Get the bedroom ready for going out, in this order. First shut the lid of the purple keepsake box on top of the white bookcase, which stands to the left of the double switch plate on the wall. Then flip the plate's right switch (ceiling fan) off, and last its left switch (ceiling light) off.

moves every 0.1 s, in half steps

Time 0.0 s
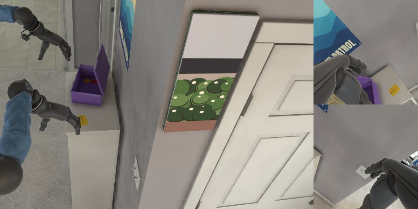C544 R445728441500600500597500525096t517487622i529606624m506607625r482607621e431678356 L418727540500600500403500476096t517513622i529394623m506393625r482393621e320694553

R498498496 L498496496
Rt507504501i500503499m500501500
Rt537526501i501512494m500509498r500504499
Rt558557488i503527483m500525493r499513495
Rt553582468i504532476m500533486r497528485
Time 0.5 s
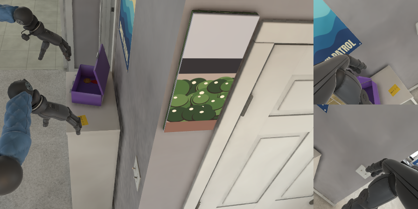C544 R445728441500600500597500525091t551508623i530615619m506617623r482611620e431678356 L419727540500600500403500476096t517513622i529394623m506393625r482393621e320694553

Rt514590453i503525480m500531484r497531480
Rt485568461m500522484
Rt481534480m500509492r499508492
Rt490509496m500502498
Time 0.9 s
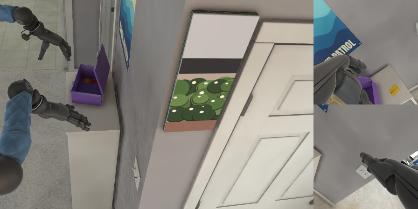C544 R445728441500600500597500525028t566598576i533637603m506649605r478641601e431678356 L419727540500600500403500476096t517513622i529394623m506393625r482393621e320694553

Rt495496507i500496503m500470518r501487510
Rt490489514i499488510m500417512r505446520
Rt481484516i497478515m500395472r508406495
Rt475483512i498484510m500422444r507412455
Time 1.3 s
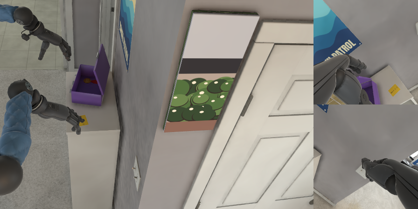C544 R445728441500600500597500525000t555590588i531624614m506571619r484589620e431678356 L419727540500600500403500476096t517513622i529394623m506393625r482393621e320694553

Ri499490505m500469447r503448440
Rt489495501i500498500
Rt497496501i500499500r500500485
Rt499498501i500501499m500500498r500501495
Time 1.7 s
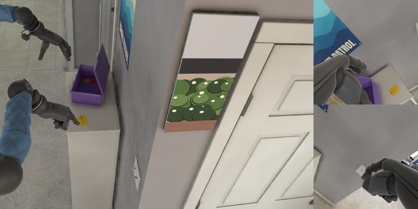C544 R445728441500600500597500525000t536579594i529609622m506540566r487537561e431678356 L418727540500600500403500476096t517513622i529394623m506393625r482393621e320694553

Rt499498500i500500499 Lt500501499i500498499
Ri500503498m500500499r500500499 Lt500508497i501491496m500495498r500498499
Lt500516492i502484491m500490494r499492495
Ri500504498 Lt500520488i502479485m500481487r498485490
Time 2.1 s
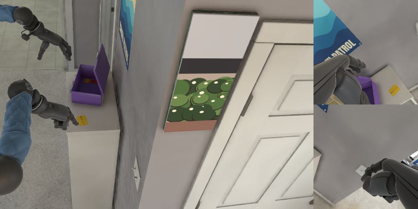C544 R445728441500600500597500525000t535577594i529607623m506540565r487538559e431678356 L419727540500600500403500476096t517519619i530388621m506389623r482391620e320694553

Lt500517488i502482487m500481486r498483488
Lt500510491
Li501495494m500493494r499492494
Lm500497497r499494495
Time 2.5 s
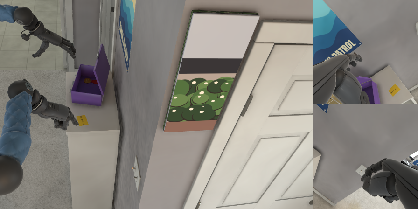C544 R445728441500600500597500525000t535577594i529606623m506540565r487538559e431678356 L419727540500600500403500476096t517536607i532371608m506370609r480374608e320694553

hold
R498502496e505514503 L498504496
R498516496e511538502 L498518496e499504494
R499534497e514558504 L498534496e495514492
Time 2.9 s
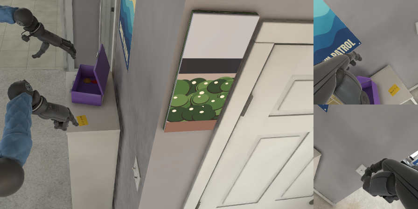C544 R445729441500600500597500525000t535577594i529606623m506540565r487538559e432681356 L419730540500600500403500476096t517537607i532371606m506369607r480370604e320695553

R499546497e514566504 L498542496e497526493
R498548496e512566503 L498546496e498532496
R498544496e511562505 L497544498e499534497
R497532498e508554503 L497532498e500530496
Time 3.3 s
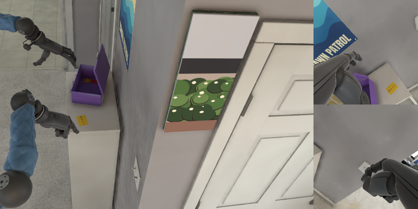C544 R445740441500600500597500525000t535577594i529606623m506540565r487538559e435695357 L419740540500600500403500476096t517537607i532371606m506369607r480370604e319702552

R495516497e505538503 L497516498e500516496
Re503518502
R498498496
hold
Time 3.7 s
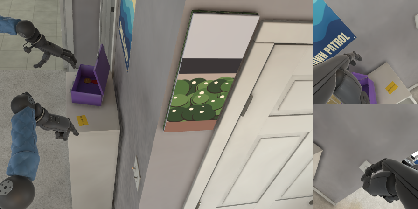C544 R445742441500600500597500525000t535577594i529606623m506540565r487538559e435700357 L418742540500600500403500476096t517537607i532371606m506369607r480370604e319704551

hold
L499500497
L506502506
L516508520501502498500
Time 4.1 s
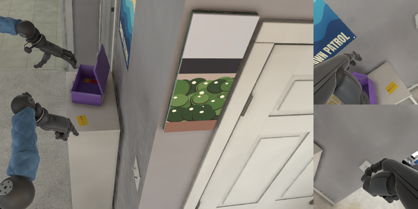C544 R445743441500600500597500525000t535577594i529606623m506540565r487538559e435700357 L419743541500600500403500476096t517537607i532371606m506369607r480370604e319704551

L534518540502504497500
L550526560500504496500
L559532571502504494500
L562534575503504492500
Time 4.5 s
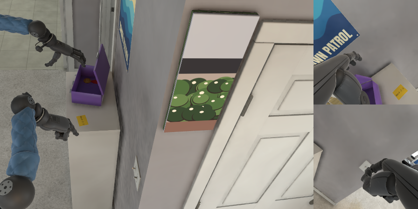C544 R445743441500600500597500525000t535577594i529606623m506540565r487538559e435700357 L430749553502600500402502479096t517537606i532371606m506369607r480370604e327703551

L561534576502504494500
L561532576502504494500
L563532576503506492500
L563532576503506492500
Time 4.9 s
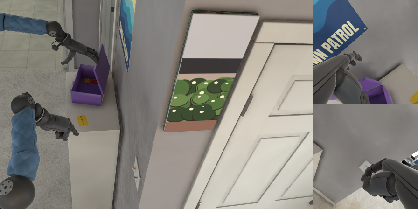C544 R445743441500600500597500525000t535577594i529606623m506540565r487538559e435700357 L444757571506600500402506483096t517537606i532371606m506369607r480370604e341705551

L560532574503504492500
L555530566502504494500
L541522547503502495500
L523512527502502497500
